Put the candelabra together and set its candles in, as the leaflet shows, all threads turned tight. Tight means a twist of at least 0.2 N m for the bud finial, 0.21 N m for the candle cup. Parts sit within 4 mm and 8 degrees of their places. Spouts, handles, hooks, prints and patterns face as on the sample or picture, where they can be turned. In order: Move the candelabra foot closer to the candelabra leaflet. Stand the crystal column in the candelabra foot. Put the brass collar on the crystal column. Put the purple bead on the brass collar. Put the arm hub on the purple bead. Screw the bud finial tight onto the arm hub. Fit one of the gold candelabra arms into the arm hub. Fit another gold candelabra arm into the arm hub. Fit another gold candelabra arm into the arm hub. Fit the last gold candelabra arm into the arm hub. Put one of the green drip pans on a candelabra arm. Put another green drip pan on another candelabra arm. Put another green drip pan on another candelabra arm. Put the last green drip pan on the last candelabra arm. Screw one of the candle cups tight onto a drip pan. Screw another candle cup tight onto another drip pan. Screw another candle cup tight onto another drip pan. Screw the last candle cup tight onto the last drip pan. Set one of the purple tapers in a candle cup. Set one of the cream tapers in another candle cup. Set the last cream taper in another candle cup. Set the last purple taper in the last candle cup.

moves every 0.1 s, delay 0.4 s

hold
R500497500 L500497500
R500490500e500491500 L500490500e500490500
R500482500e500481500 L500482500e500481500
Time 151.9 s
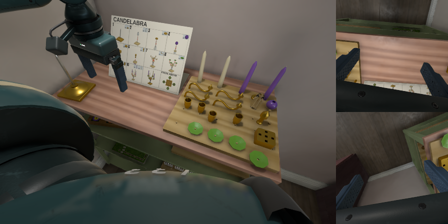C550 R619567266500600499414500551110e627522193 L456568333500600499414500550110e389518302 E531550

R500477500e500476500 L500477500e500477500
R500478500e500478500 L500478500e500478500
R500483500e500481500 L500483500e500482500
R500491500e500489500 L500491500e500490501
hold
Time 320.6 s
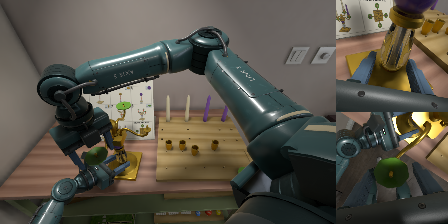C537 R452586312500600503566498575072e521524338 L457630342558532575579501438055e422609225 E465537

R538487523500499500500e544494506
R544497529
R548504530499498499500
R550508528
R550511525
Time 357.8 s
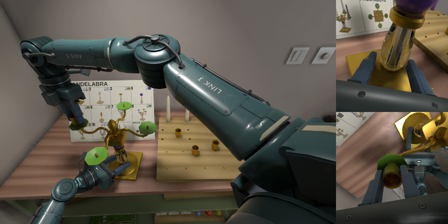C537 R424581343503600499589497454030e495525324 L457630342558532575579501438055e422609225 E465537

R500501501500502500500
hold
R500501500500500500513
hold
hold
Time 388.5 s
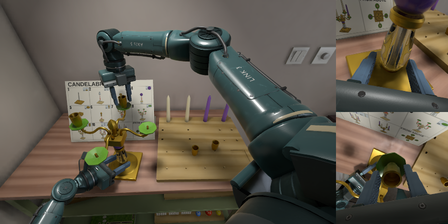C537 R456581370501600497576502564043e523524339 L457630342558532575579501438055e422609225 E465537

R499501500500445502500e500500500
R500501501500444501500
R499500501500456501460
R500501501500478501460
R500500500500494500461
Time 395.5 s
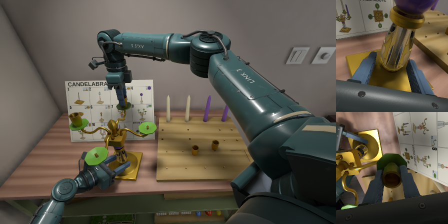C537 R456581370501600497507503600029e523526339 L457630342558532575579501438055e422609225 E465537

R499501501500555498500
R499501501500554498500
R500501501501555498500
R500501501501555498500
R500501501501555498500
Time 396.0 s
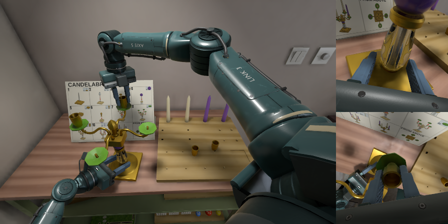C537 R456582370500600496588502548029e523525339 L457631342558532575579501438055e422609225 E465537

R499501501500555498500
R499501501500555498500e497492497
R499501501501555498500
R498501501501552498500
R497501502501534500500
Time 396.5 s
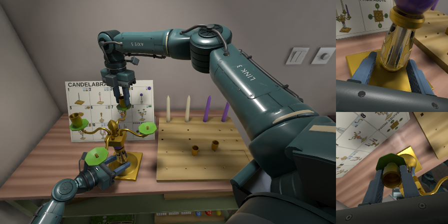C537 R456581370500600496588498452029e523523338 L457631342558532575579501438055e422609225 E465537

R496501502501516501500
hold
hold
R496501501500499501500
R496501501500495500512
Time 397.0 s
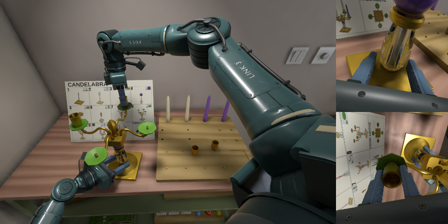C537 R457581370502600496533496406029e521520337 L456630342558532575579501438055e422609225 E465537

R497501501500495500500
hold
hold
R501500501
R503494502
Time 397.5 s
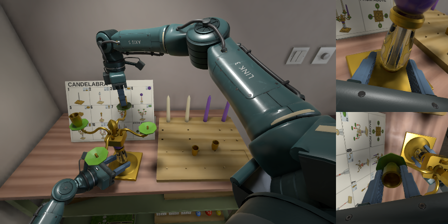C537 R456581370502600497536496407035e521520337 L457630342558532575579501438055e422609225 E465537

R507486503
R512476505500498500500
R517471506500493500506
R523478504500481501500
R527491499499468501500
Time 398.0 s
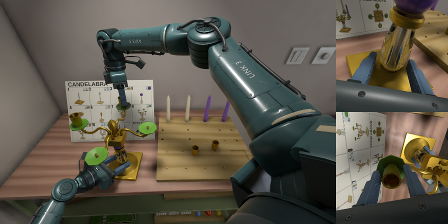C537 R457580370502600497536496407041e521520337 L457630342558532575579501438055e422609225 E465537

R528501496499461501500
R526506495500459501500
R524508495500459501500
R524510495500459501500
R523512494500459501500
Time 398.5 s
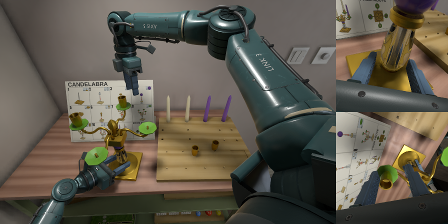C537 R468570371501600496565496424047e531515338 L457630342558532575579501438055e422609225 E465537

R522513494500460501500e526506500
R522514494500460501500e525506499
R522514494500459501500e525508499
R522514494500459501500e524510499
R522515493500459501500e523510498
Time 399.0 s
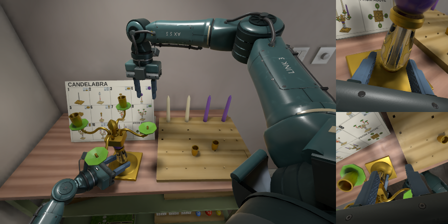C537 R480574369501600498598498482047e547518340 L457630342558532575579501438055e422609225 E465537

R522516493500459500500
R522517494500460500500
R522517494499460500500
R522517493499459501500
R521518493500459501500
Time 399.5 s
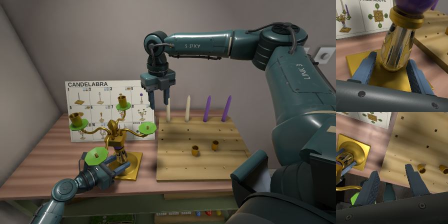C537 R492581365501600498585500553047e561523339 L457630342558532575579501438055e422609225 E465537

R521518493500459501500e520509493
R521519493500459500500e520508492
R521519493500459500500e521509491
R521520493500460500500e519509491
R521521494500460501500
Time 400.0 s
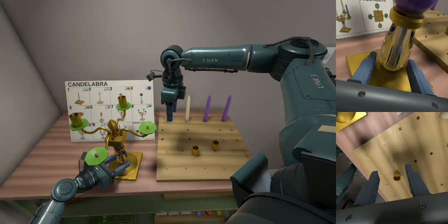C537 R504591361501600499519501598047e573529337 L457630342558532575579501438055e422609225 E465537

R521522494500459501500
R520523493500459500500
R520524493500460500500
R520527493500460500500
R520530493500461500500
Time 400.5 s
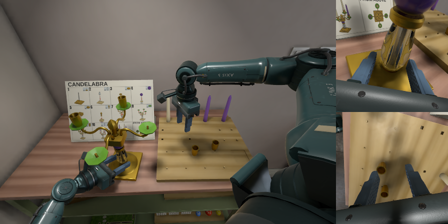C537 R516602357500600499447501585047e583534332 L457630342558532575579501438055e422609225 E465537

R518532494500464500500
R512527496500475500500
R507520498500487500500
R503511499500495500500
hold
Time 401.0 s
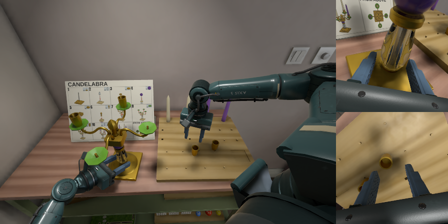C537 R526616353501600499404501528047e592540326 L457630342558532575579501438055e422609225 E465537

hold
R499500501500500500500
R499501501
R499505501
R499510501
R499515501e495499505
R499518501e494500506
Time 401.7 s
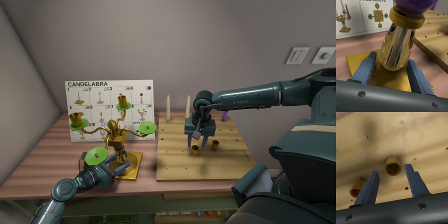C537 R529623352501600500400501510047e593542325 L457630342558532575579501438055e422609225 E465537

R500517501e494501505
R500513500e496502503
R500506500e498500502
hold
hold
